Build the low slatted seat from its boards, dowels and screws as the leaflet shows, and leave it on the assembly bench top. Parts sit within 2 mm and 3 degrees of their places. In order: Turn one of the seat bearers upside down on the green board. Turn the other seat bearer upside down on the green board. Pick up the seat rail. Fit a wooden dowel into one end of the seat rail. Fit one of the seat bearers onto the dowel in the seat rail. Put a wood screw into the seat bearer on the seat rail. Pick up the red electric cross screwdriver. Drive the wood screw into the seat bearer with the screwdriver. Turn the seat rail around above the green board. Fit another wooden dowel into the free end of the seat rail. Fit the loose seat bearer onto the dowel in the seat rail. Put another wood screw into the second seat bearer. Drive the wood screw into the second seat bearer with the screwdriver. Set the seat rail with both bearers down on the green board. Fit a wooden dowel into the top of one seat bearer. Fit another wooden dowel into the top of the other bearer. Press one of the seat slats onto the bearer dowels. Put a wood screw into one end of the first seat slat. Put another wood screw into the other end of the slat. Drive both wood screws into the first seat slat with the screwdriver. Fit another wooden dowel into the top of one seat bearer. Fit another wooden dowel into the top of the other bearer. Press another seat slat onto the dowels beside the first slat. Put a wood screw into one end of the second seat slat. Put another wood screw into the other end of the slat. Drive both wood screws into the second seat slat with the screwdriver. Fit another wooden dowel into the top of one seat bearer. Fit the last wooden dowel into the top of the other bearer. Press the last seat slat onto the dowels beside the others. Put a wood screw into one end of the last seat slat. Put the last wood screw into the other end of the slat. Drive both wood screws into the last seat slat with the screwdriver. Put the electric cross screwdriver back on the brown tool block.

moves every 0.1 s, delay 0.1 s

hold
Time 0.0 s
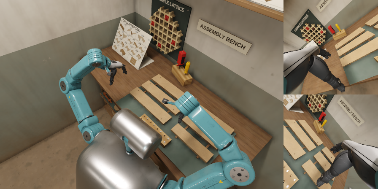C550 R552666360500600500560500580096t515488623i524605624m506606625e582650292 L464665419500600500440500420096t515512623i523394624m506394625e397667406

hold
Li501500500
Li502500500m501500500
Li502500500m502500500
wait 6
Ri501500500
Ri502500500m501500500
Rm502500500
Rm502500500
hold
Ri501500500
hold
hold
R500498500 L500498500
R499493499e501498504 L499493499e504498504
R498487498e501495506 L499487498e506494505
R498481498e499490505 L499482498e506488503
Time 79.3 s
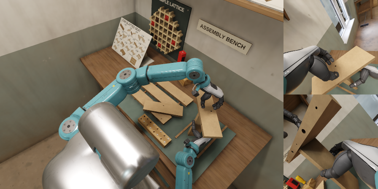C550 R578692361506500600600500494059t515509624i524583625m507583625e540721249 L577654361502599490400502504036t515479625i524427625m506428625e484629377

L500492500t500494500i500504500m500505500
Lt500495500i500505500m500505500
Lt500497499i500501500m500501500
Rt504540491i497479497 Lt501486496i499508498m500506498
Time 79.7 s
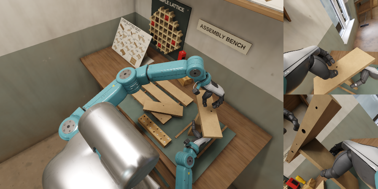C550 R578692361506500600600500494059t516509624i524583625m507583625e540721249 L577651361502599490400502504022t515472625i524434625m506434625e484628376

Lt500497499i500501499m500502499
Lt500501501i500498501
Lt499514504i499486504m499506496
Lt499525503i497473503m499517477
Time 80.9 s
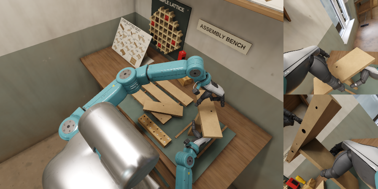C550 R578692361506500600600499494060t516509624i523583625m507583625e540721249 L577651361502599490400502504071t515512623i516395624m506457575e484628376

R500501503 L487501505500500499500t500490502i500505502
R500501505 L473503510501501498500t500485501i499511501e472503527
R499501507 L460505515501502497500t500485498i500511501e458506535
R500501507 L454508516501502497500t500489493i500511497e454507534
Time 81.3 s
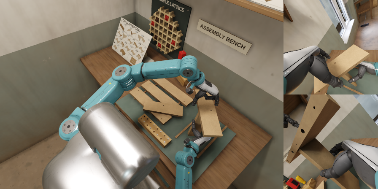C550 R578692362506500600600499494060t516509624i523583625m507583625e540721250 L570652364504600491400504505055t515500624i515404626m506457575e479629381

L450513517501502498500t500489486i500512489
Rt502540491 L448517518501503499500t501490486i501513483
L448523518501503500500t501489489i501510486
L450528518502503501500t501488495i501510493
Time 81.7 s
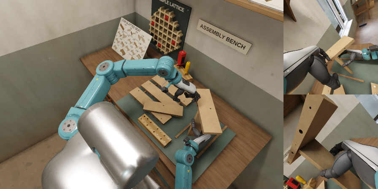C550 R578692363505500600600500495059t516509624i523583625m507583625e540720251 L549658371507599493401508508031t516485610i516421611m506457575e458634395

L454533517502504502500t501486498i501510499
L457537516502504502500i501512500e455518508
L461541515502504503500t501495500i501505500
L463544514502503503500i501505500
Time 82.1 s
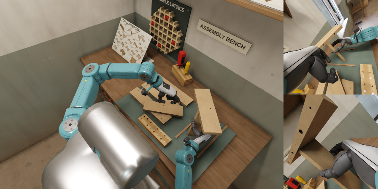C550 R578692363505500600600500495059t516509624i523583625m507583625e540720251 L530672378506600496401506513010t517471607i517434608m506457575e438642400

L467547513502503503500t500503500
L469549512501503503500t500501500
L473549512501503502500t500501499i500502499
L476547511501502502500t500493497i501508496m500500498
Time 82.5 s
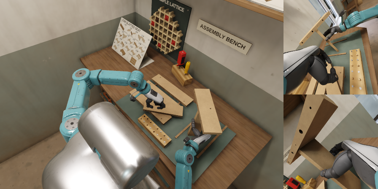C550 R578692363505500600600500495059t516509624i523583625m507583625e540720251 L514694384502600499402502518009t518471607i518437608m506457575e419653400

L480543509502501501500t500499499i500501499m500499500
L484538507501501501500t500494498i500504498m500499498e485508496
L490533504t500501501i499496502m500500501
L496528503
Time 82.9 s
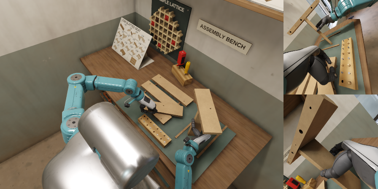C550 R578692363506500600600500494059t516509624i523583625m507583625e540721251 L508709386500600500402500520003t518467605i518441606m506456573e413657398

L499517501
L500506500
hold
hold
hold
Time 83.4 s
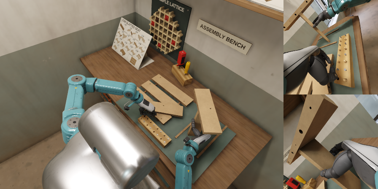C550 R578692363506500600600500494059t516509624i523583625m507583625e540721251 L507715387500600500402500520007t518469606i518437608m506457574e413659398

hold
hold
hold
Rt501540491i499479497
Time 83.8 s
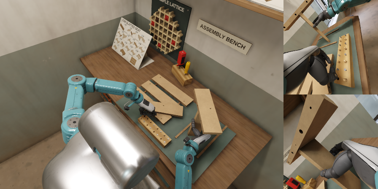C550 R578692363506500600600500494059t516509624i523583625m507583625e540721251 L507715387500600500402500520007t518469606i518437608m506457574e413659398

hold
hold
hold
hold
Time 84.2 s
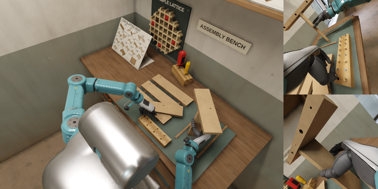C550 R578692363505500600600500495059t516509624i524583625m507583625e540721251 L507715387500600500402500520007t518469606i518437608m506457574e413659398

hold
hold
hold
hold
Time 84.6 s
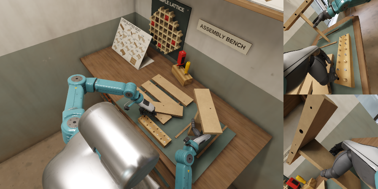C550 R578692363505500600600500495059t516509624i524583625m507583625e540721251 L507715387500600500402500520007t518469606i518437608m506457574e413659398

L501511501
L502522502
L502525502
L501522501
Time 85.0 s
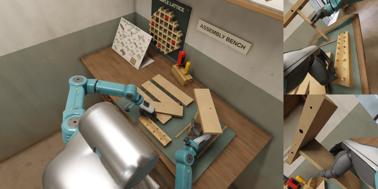C550 R578692363505500600600500495059t515509624i524583625m507583625e540721251 L507721387500600500402500520007t518469606i518437608m506457574e413661398

L500517501
L500513500
L500507500
hold
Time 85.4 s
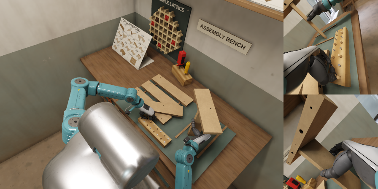C550 R578692363505500600600500495059t515509624i524583625m507583625e540721251 L508727387500600500402500520007t518469606i518437607m506457574e414664397

hold
hold
hold
Li500499501
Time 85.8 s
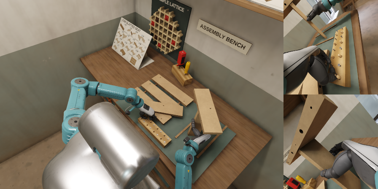C550 R578692363505500600600500495059t515509624i524583625m507583625e540721251 L508727387501600500402501520007t518469606i518437607m506457574e414664397

hold
hold
hold
hold
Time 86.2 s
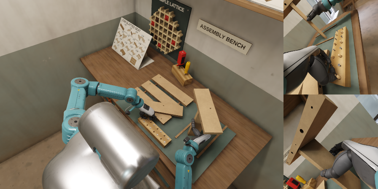C550 R578692363505500600600500495059t515509624i524583625m507583625e540721251 L508727387501600500402501520007t518469606i518437607m506457574e414664397

hold
hold
Li499499502
hold
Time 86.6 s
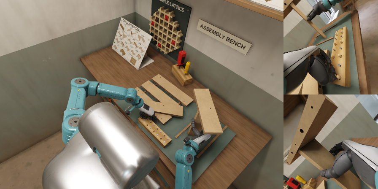C550 R578692363505500600600500495059t515509624i524583625m507583625e540721251 L508727387501600500402501520007t518469606i518437607m506457574e414664397

Li499498502
L500502500
Lt500498501i500502501
Lt500496500i501505500
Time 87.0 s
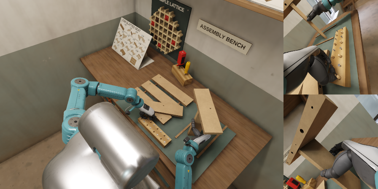C550 R578692363505500600600500495059t515509624i524583625m507583625e540721251 L508727387501600500402501520006t518469606i518438608m506457574e414664397

Lt500496500
Lt500497500i501505500
Lt500498500i499500500
Lt500502500i500500499
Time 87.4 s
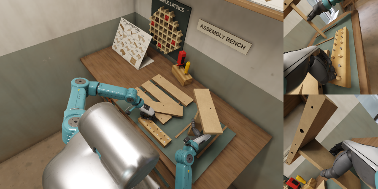C550 R578692363505500600600500495059t515509624i524583625m507583625e540721251 L508727387501600500402501520000t518465606i519442608m506457574e414664397

Lt500500499i500502499m500500497
Lt500499499
Li500503500m500500497
Lt500498499m500500497
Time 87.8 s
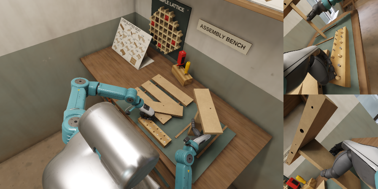C550 R578692363505500600600500495059t515509624i524583625m507583625e540721251 L508727387500600500402500520000t518464605i519444606m506457571e414664397

Li500502500m500500497
Li500502500m500500497
Lt500498500m500500497
Li500502500m500500497
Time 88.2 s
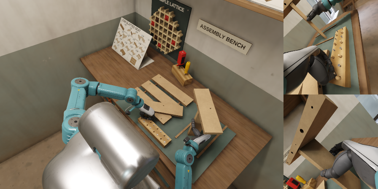C550 R578692363505500600600500495059t515509624i524583625m507583625e540721251 L508727387501600500402501520000t518464605i519444607m506457567e414664397

Li500503499
Lm500499498
Lt501497499
L500500500
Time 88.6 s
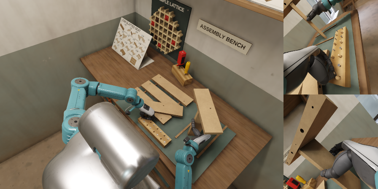C550 R578692363506500600600500494059t515509624i524583625m507583625e540721251 L508727387500600500402500520000t518463605i519446606m506456565e414664397

L500498500
L500495500i500502500
L500493500t500499500i500501500
L500491500i500501500m500500502
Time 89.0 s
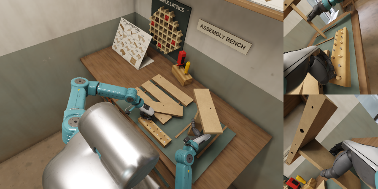C550 R578692363506500600600500494059t515509624i524583625m507583625e540721251 L508726387500600500402500520000t518462606i519446607m506456564e414664397

L500490501
L500489501m500500503
L500489500
L501488500
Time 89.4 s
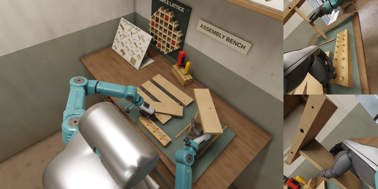C550 R578692363506500600600500494059t515509624i524583625m507583625e540721251 L508722387500600500402500520000t518462606i519446607m506456567e414662397

L501486500
L501481500
L504473499i500502500
L510465498e509485504
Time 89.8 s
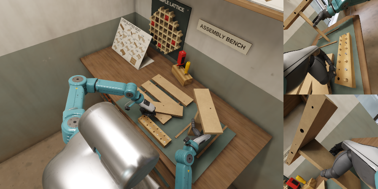C550 R578692363506500600600500494059t515509624i524583625m507583625e540721251 L508715387500600500402500520000t518462606i519446607m506456568e413660398

L520458496500500501500
L528454495
L534452493499500501500
L537451492499499501500
